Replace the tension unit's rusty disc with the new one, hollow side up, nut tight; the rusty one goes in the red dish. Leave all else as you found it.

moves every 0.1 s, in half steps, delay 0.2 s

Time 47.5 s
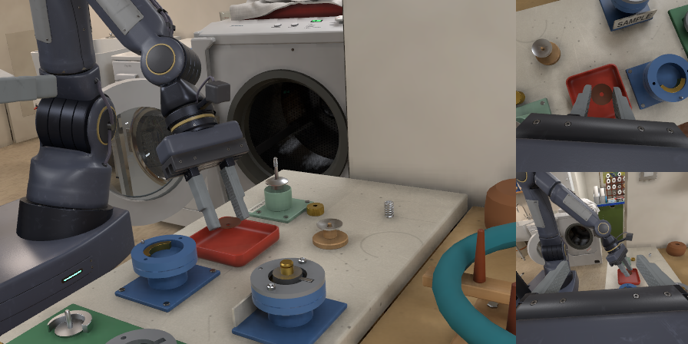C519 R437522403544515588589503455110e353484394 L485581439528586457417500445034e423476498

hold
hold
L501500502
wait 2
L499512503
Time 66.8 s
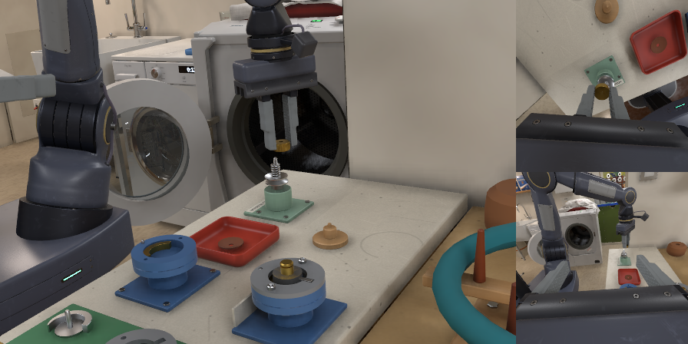C519 R437522403544515589589502455110e353484394 L502567471500600500407500464023e430480488

hold
L499498503
hold
hold
L499498503
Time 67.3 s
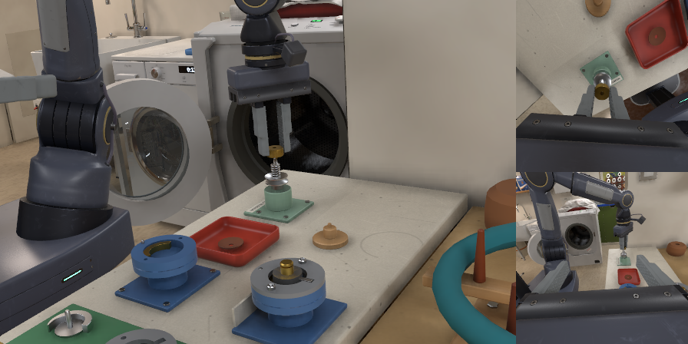C519 R437522403544515588589503455110e353484394 L501567472500600500406500465023e430480489

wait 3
L499502503
L498506501
L498514501
L498518501
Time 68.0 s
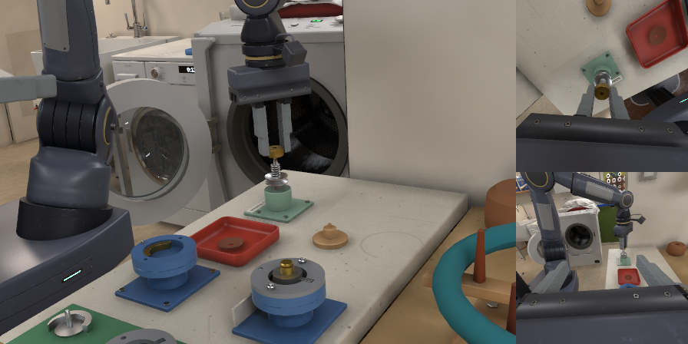C519 R437522403544515588589503455110e353484394 L501568472500600500406500465023e430480488

L497514503
hold
hold
L499500503502500499516
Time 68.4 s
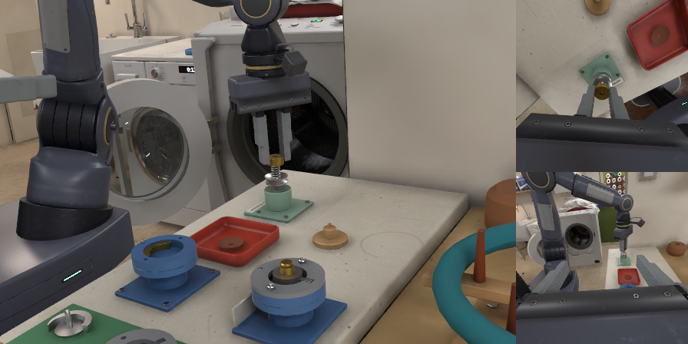C519 R437522402544515588589503455110e353484394 L501571471500600499406500465022e431480488

hold
hold
hold
hold
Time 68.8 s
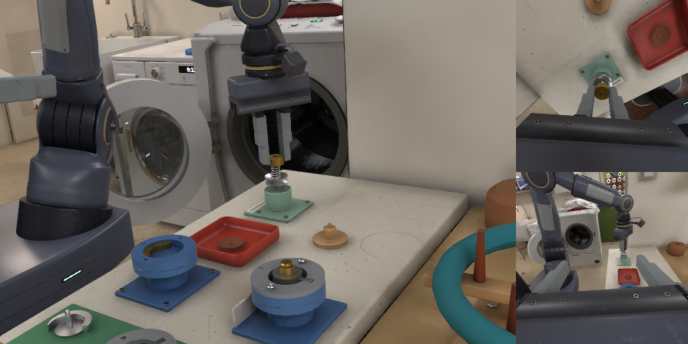C519 R437522402544515588589503455110e353484394 L501571471500600500406500465022e431480487

hold
L498498501503500501500
L498498501517500508500
L499500503534500513500
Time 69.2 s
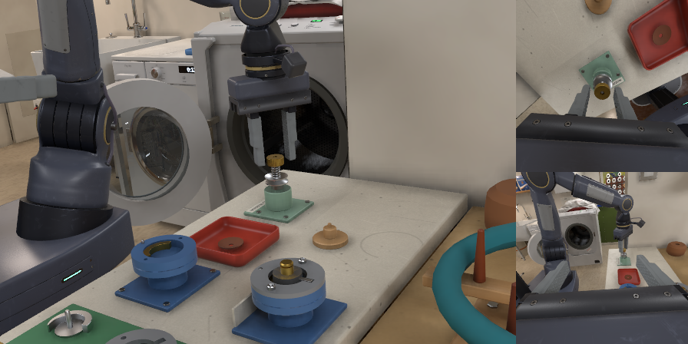C519 R437522403544515588589503455110e353484394 L501571472500600501406500465038e431480487

L499502503550500519500
L499502503561500523500
L499502503564500524500
L497502503564500524500
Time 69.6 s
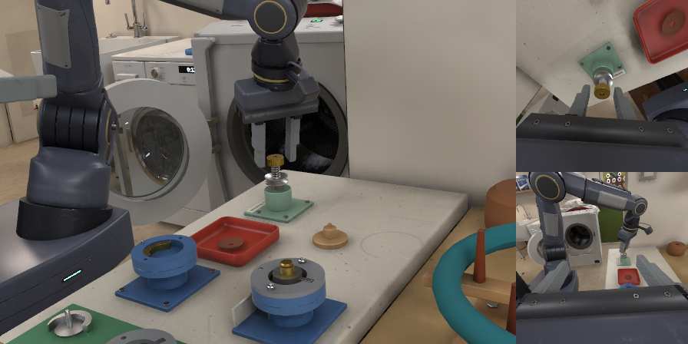C519 R437522402544515588589503455110e353484394 L501571472487593535406500465038e436491468

L496500506555500519500
L498500505544500515500
L499500503524500509500
L499500503508500503500
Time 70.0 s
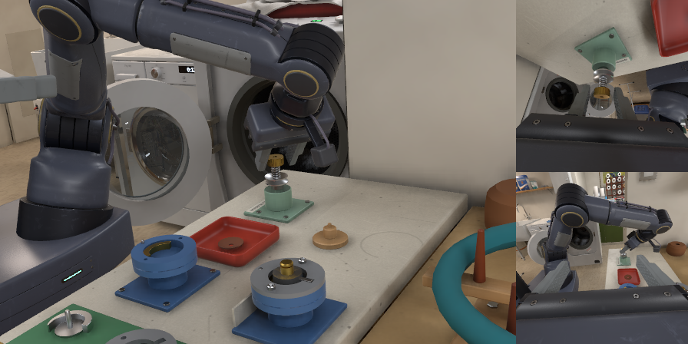C519 R437522402544515588589503455110e353484394 L501572472475567570406500466038e443508452

hold
hold
L499500503500500500462
hold
hold
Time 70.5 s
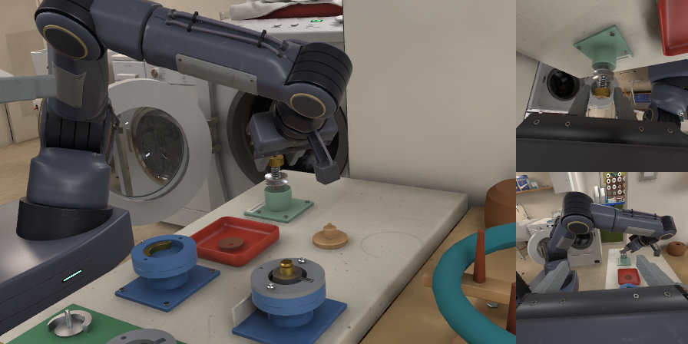C519 R437522402544515588589503455110e353484394 L501572472474564572406500466038e444510451

hold
hold
hold
L498496501
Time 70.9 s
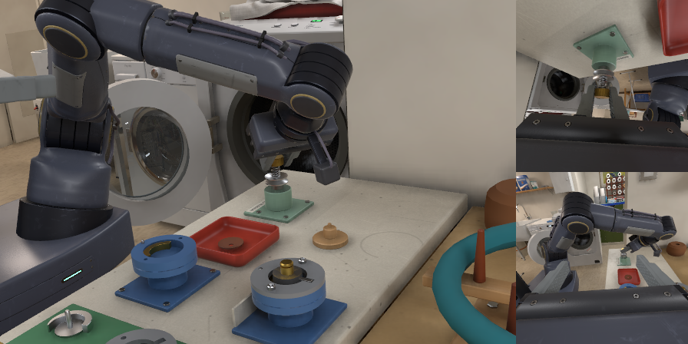C519 R437522402544515588589503455110e353484394 L501572472474564572406500465022e444510451

L499486503
L499474503
L499470503
L504470500497500497500
L525476493486498484500
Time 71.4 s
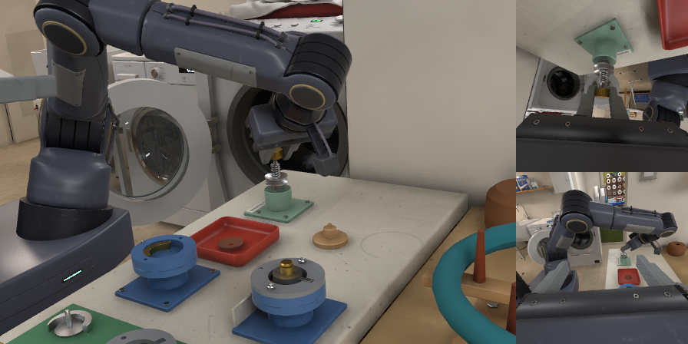C519 R437522402544515589589503455110e353484394 L501567472474564572406500466022e443509452

L549484486475496470500
L564496482465494457500
L569506477458490451500
L568510475453488451500
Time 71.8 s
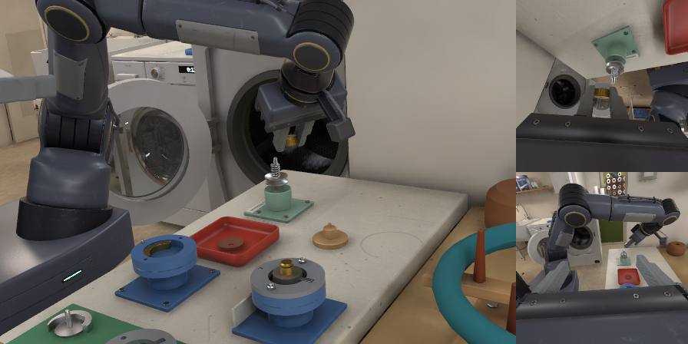C519 R437522402544515589589503455110e353484394 L510564469487580559409513462022e444504457

L565512475450488453500
L563514475446486454500e484466532
L559518475445486457500
L556524474445486461500
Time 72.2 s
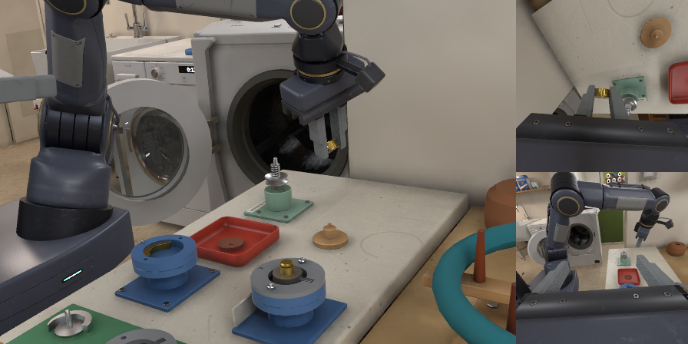C519 R437522402544515589589503455110e353484394 L525567463514596526421527445022e441496463

L553532476442486465500
L547542478438486469500
L536546482439488473500
L523546487448490478500
